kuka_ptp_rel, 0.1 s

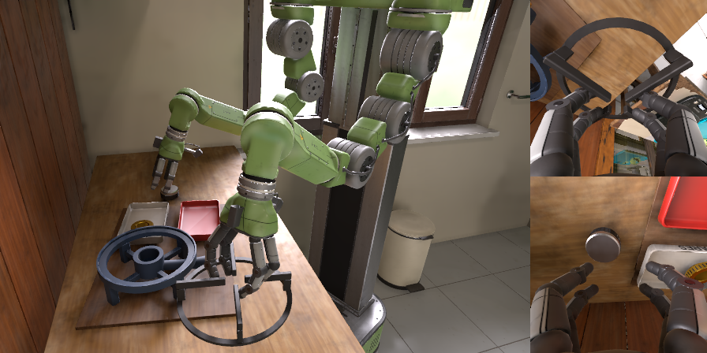R joints 12 -26 64 77 135 115 70, 502 -317 75, 31 -19 -93, 52 85 0, 74, tips 19 -43 147, 18 47 147, -18 40 147, -18 -40 147. L joints 3 29 26 69 47 -133 -36, 671 239 162, 30 5 -95, -16 99 1, 43, tips 18 29 146, 18 -30 147, -18 -31 147, -18 29 146. Torso joints 697. Base. Camera 971 590 582, -64 -63 -44, -71 70 4

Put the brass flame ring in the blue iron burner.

R: PTP_REL {A1 -1.69, A2 3.27, A3 -1.01, A4 -2.66, A5 1.05, A6 -0.39, A7 -1.06}
R: GRIP(68.6)
L: PTP_REL {A1 0.00, A2 -0.05, A3 0.04, A4 0.05, A5 0.03, A6 -0.05, A7 0.03}
L: GRIP(28.0)
